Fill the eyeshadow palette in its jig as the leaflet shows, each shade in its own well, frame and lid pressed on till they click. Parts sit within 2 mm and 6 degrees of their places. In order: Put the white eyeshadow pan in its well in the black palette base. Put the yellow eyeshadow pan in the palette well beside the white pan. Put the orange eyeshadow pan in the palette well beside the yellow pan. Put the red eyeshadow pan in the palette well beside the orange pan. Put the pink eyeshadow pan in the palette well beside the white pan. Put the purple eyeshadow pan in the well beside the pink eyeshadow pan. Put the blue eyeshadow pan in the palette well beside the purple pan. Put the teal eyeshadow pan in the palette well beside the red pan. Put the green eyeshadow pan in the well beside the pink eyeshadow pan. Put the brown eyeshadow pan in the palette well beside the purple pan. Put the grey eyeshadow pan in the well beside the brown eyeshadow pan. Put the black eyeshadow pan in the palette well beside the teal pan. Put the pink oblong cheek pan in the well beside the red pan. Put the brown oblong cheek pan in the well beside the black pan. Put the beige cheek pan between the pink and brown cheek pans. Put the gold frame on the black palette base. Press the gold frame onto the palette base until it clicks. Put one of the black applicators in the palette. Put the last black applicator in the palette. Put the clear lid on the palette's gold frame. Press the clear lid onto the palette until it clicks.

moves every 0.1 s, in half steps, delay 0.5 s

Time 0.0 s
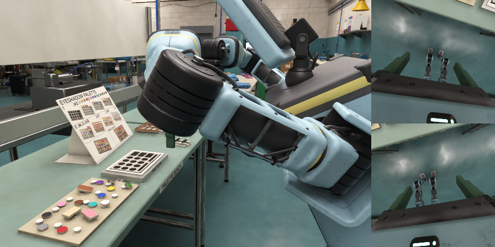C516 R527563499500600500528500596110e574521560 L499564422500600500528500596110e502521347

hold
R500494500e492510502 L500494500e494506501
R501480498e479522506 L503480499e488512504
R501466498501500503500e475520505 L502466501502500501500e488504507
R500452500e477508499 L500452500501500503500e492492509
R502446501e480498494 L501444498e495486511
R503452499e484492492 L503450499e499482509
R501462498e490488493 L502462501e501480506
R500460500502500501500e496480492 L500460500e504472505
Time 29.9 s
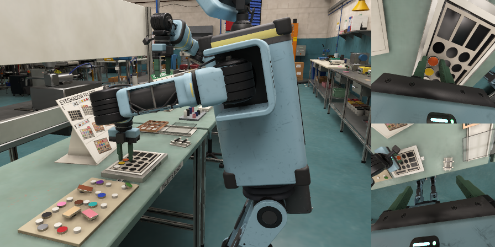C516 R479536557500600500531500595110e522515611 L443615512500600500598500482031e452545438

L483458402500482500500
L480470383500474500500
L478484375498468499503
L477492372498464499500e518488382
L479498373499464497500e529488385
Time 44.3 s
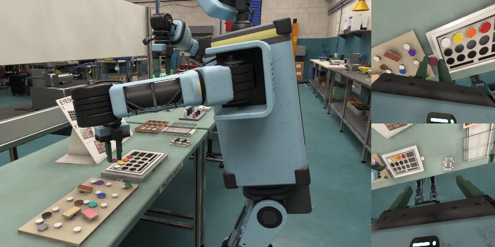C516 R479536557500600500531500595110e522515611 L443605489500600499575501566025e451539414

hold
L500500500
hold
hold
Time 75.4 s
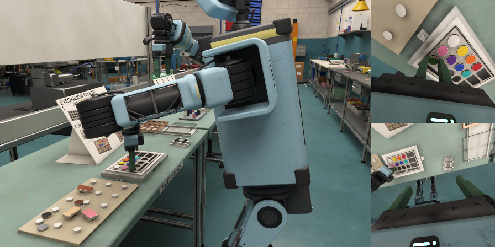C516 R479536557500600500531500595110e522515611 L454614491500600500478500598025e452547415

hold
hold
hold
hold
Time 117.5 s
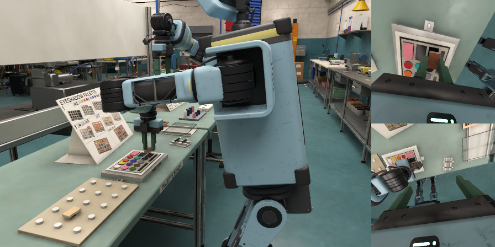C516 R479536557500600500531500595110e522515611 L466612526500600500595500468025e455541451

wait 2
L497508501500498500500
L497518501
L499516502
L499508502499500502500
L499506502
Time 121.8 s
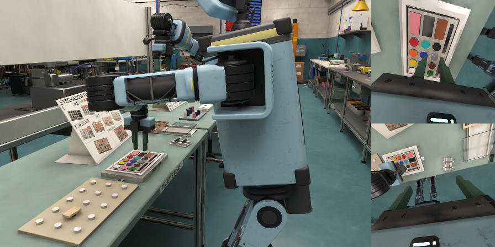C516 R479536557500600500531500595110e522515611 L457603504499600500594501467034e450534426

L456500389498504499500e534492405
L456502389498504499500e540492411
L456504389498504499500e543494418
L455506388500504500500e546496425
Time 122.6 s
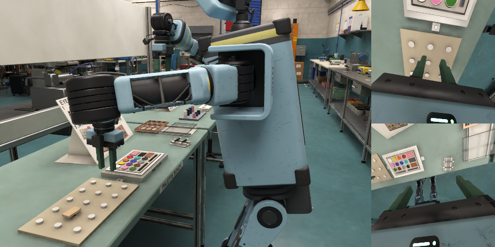C516 R479535557500600500531500595110e522515611 L437602456500600500592500461034e461531382

L478536447
L489536473499500502500
L497522491
hold
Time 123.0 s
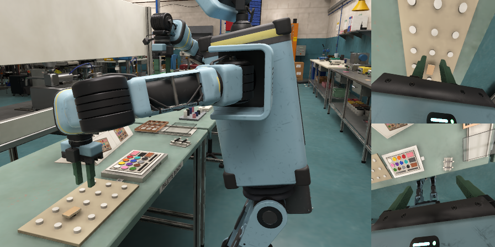C516 R479536557500600500531500595110e522515611 L428605432501600500591499459034e470531370

L500500500
hold
hold
hold
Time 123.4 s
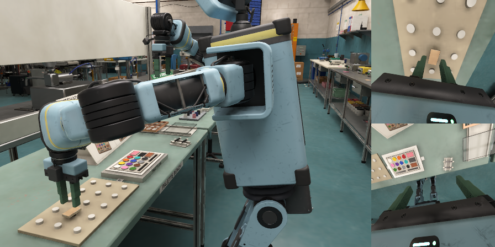C516 R479536557500600500531500595110e522515611 L424612422501600500591499459034e472533368

hold
L502508501500502500500
L504516501
L504518501
L502516501502500501500
L500510500
hold
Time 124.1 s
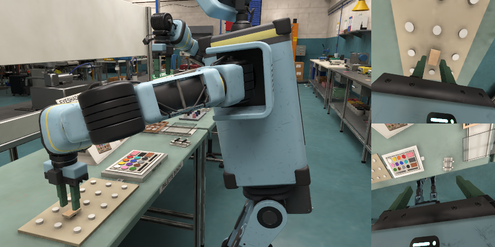C516 R479536557500600500531500595110e522515611 L424613422501600499591499459034e472533368

hold
L500500500500500500488
hold
hold
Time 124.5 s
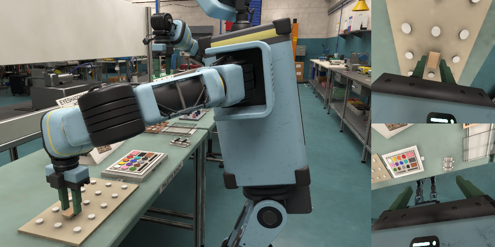C516 R479536557500600500531500595110e522515611 L425616422500600500591500458034e472535368

hold
hold
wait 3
L500480500
L501460506
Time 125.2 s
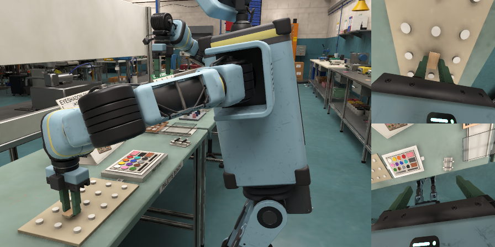C516 R479536557500600500531500595110e522515611 L425616422500600500591500458025e472535368

L509448533e493478507
L520450564
L527458593498498499500
L533474609498496499500
L533484616500496500500e451498566
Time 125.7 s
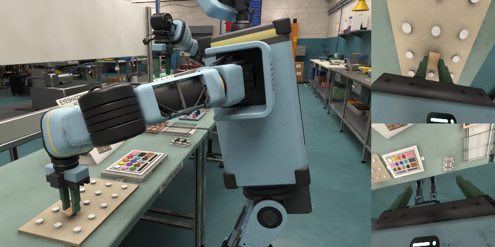C516 R479536557500600500531500595110e522515611 L425612423500600500591500458025e472533367

L536490615502496501500e451498573
L538494617502496501500e454502583
L536496618500496500500e456506591
L536498618500496500500e462506597
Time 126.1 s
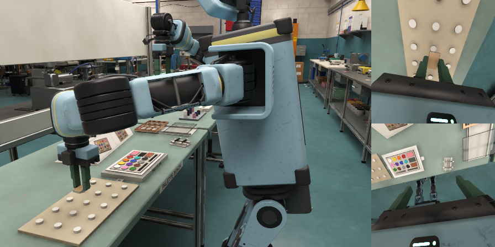C516 R479536557500600500531500595110e523515611 L430603441500600499591500459025e466531375

L538502617500496500500e468508601
L535496617502496501500e476506604
L536498618503496499500e483508609
L538500617502494501500e490508611
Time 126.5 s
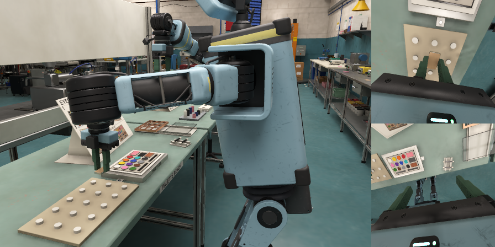C516 R479535557500600500531500595110e522515611 L439602469499600499593500463025e456531393

L536502615e499508613
L536508615500496500500e507512615
L536514615e515516614
L532524603502498501500e523522599
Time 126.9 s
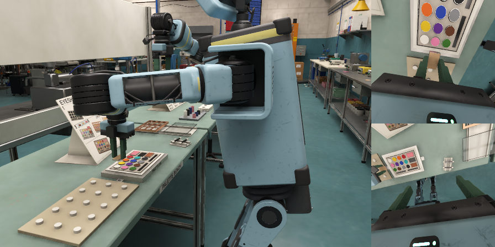C516 R479536557500600500531500595110e522515611 L446602492499600500594500465025e450533416

L524534583e526524580
L514540548
L504538519
L501524503
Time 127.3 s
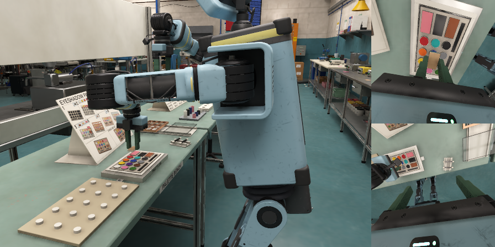C516 R479536557500600500531500595110e522515611 L454603517499600499595500468025e451535442

hold
hold
hold
hold
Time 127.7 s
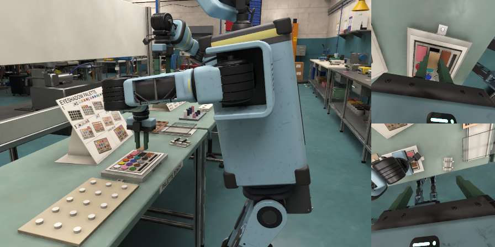C516 R479536557500600500531500595110e522515611 L457611529499600500595501469025e456540454

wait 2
L499508502501498498500
L499514502499498497500
L500514500
hold
L500502500
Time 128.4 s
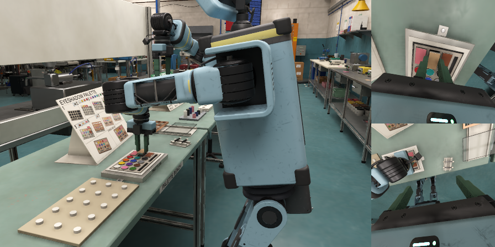C516 R479536557500600500531500595110e522515611 L457612529499600500595501469025e456541454

hold
hold
hold
hold
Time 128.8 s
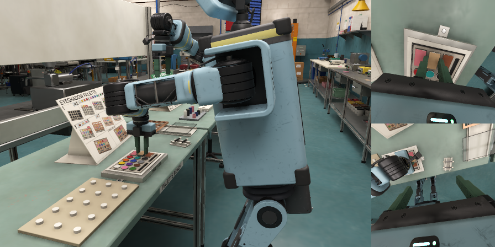C516 R479536557500600500531500595110e522515611 L457614529500600500595500469025e456543454

hold
hold
hold
hold
L498500499500500500510
L498500499500500500505
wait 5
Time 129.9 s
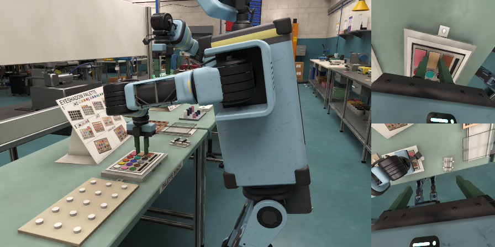C516 R479536557500600500531500595110e522515611 L457614529500600500595500469030e456543454

hold
R499482504e503482499 L500494500
R496468514500506500500e512466501 L500488500
R486488539500524500500e532464514 L500484500
R478522565500544500500e551466524 L502480501
R478544569500560500500e553470526 L503482499
R481540557499570502500e544472517 L498470499
R486540543499574502500e528490512 L501472488
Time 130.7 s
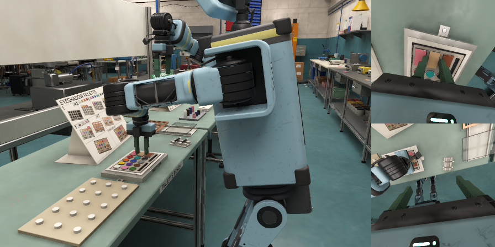C516 R478532559500600500532500595110e523511611 L457613529500600500595500469030e456542454

R488532535502576501500 L501470481
R488534535500576500500 L503478471
R487538534500574500460 L503482463
R488536535502574501460 L501482460
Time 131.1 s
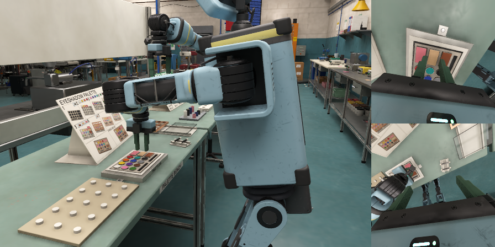C516 R474539572501600500568500573110e534505616 L457609529500600500595500469030e455540453

R489534534502574501460 L501484455
R489534534499576502460 L502490453
R488534533500576500473e508506506 L502492453e491488456
R488536533500574500500 L502492453e491486456
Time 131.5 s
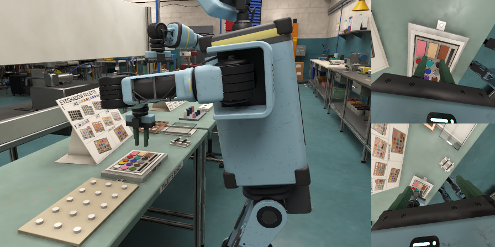C516 R472546578500600500595500531110e537507618 L458604524500600500595500469030e453536447

R488534533502574501500 L502492453
R489536534502574501500 L502496453
R489534534500574500500 L502496453
R489536534500576500500 L502496453
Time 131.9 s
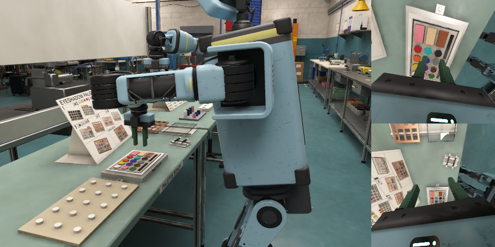C516 R469554587500600500595500468053e538510619 L458600513500600500595500469030e451534437

R489536534502576501500e503506502 L502496453
R489536534502574501500 L502498453
R488534533499574502500 L502498453
R488536533500576500500 L502500453
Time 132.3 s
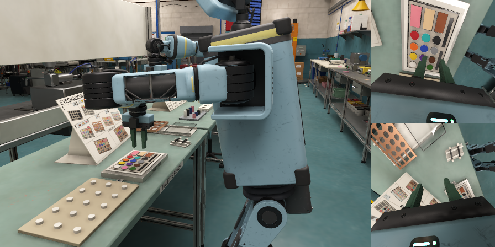C516 R467561593500600500569500427053e539512620 L459599504500600500595500469030e450533427

R488534535502576501500 L502498453
R489534534502574501500 L502498453
R489536534500574500500 L502498453
R488536533500574500500e492508497 L502500453e509490453
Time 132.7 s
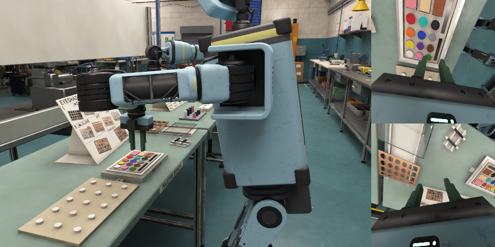C516 R464569600500600500519500402053e539515621 L459598494500600500595500469030e450532417

R488536533502576501500e492506497 L502500453
R489536531502576501500 L503498456
R491538532500574500500 L504500457
R489536531500574500500 L502498461
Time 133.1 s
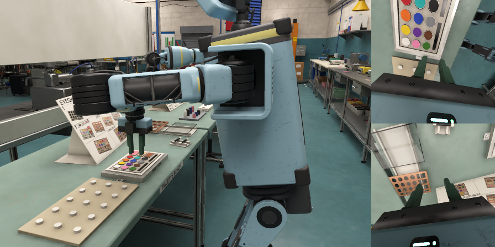C516 R462576608500600500463500407053e538518620 L460598484500600500595500469030e451532407

R489538531502576501500 L502500465
R488544535502576501500 L501500469
R489550538502572501500 L502500472
R487562542500566500500 L501500477
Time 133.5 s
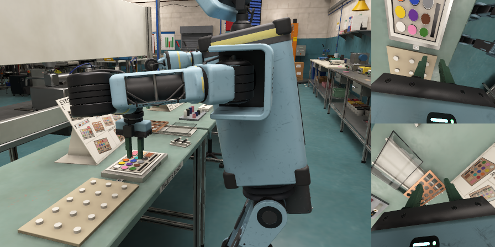C516 R459585615500600500419500442053e535521620 L460598474500600500595500469030e454531397

R485570540500556500500 L501500481
R490564529502534501500 L501500484
R496548514502512501500 L501500488
R498524506 L500498493
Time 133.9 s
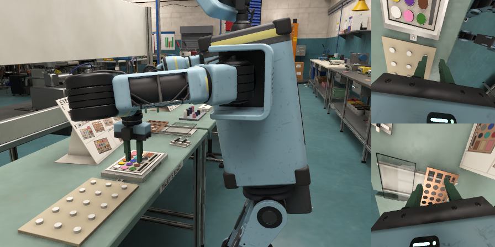C516 R456595623500600500400500501053e532525618 L461598466500600500595500469030e457530390

R500508500500500500500
L500500500
hold
hold
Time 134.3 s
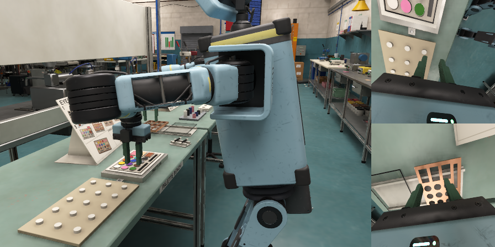C516 R454608630501600500404501529053e527532615 L461598462500600500595500469030e459530387

hold
hold
R492512497499500502500
R488524497
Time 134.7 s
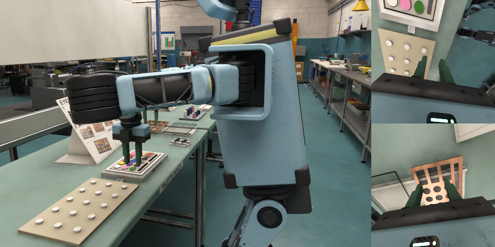C516 R454609630501600500404501529053e527533615 L461598462500600500595500469030e459530386

R491530496
R497526498
R500516500
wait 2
R498500499500500500484
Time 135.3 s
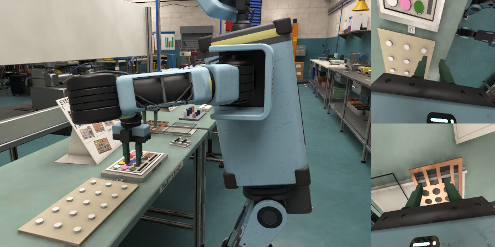C516 R453613629500600499404500529053e525535613 L461598462500600500595500469030e459530386

hold
hold
hold
hold
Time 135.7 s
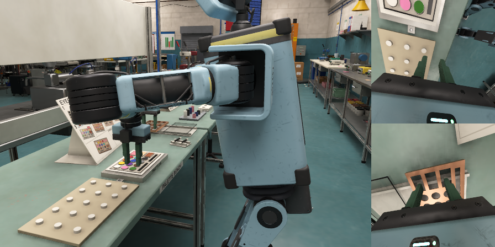C516 R452616629500600499404500529053e524537613 L461598462500600500595500469030e459530386

R500500500499500502495
hold
hold
R500480500
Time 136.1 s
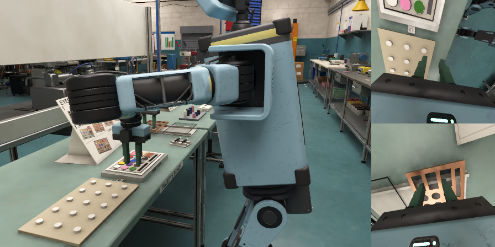C516 R452616629500600499404500529041e524537613 L461598462500600500595500469030e459530386

R503458495500498500500e511470509
R515442474500488500500e529456522
R531440446498476499500
R542458430498460499500
R542476422500444500500
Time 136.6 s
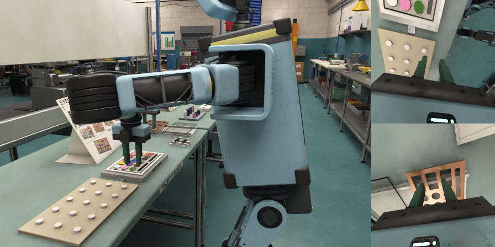C516 R452614629499600499404500529041e525536613 L461598462500600500595500469030e459530386

R540494426501436498500
R533498433498436499500
R526500436498436499500
R522500435500436500500
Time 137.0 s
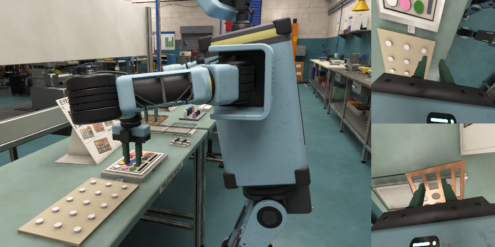C516 R459602617499600499400499506041e533527619 L461598462500600500595500469030e459530386

R517498432500436500500e495492497
R511498433500436500500e487490494
R507498432500438500500
R505502431500438500500
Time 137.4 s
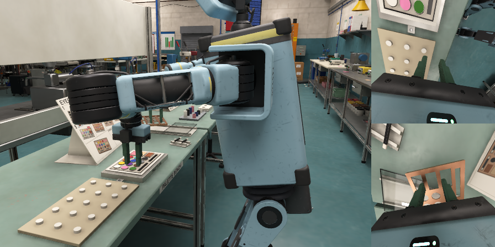C516 R466602602500600499409499459041e538526621 L461598462500600500595500469030e459530386

R498498431500436500500
R495498432500436500500
R493498431500438500500
R492500432500438500500e461496476
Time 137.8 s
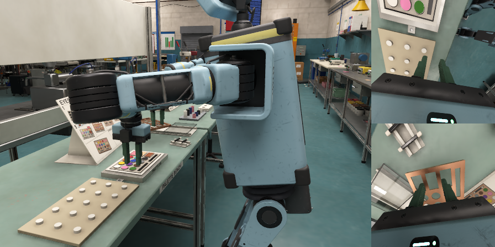C516 R468601588500600499438499421041e536525620 L461598462500600500595500469030e459530386

R490500433498438499500e460494473
R487498433497436501500e458498472
R485498432499436502500e458500469
R484500434500438500500e456502466
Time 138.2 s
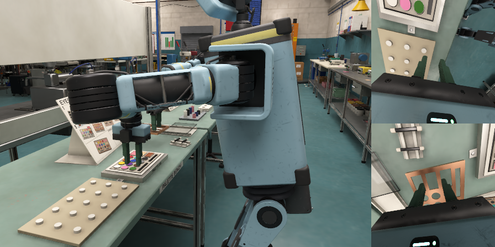C516 R467601573500600500482500402041e529525617 L461598462500600500595500469030e459530386

R481498435502438501500e456500461
R484502434500436500500e457502459
R484502434499436502500
R482502433499436502500
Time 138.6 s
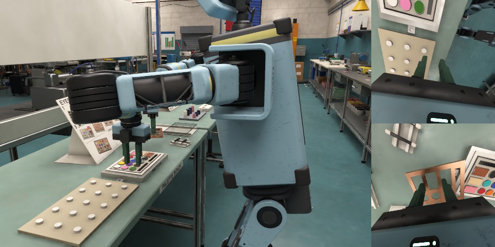C516 R465601560500600499524499403041e520525610 L461598462500600500595500469030e459530386

R480506426500436500500
R478508421500440500500
R477520415499450502500
R476530417499462502500
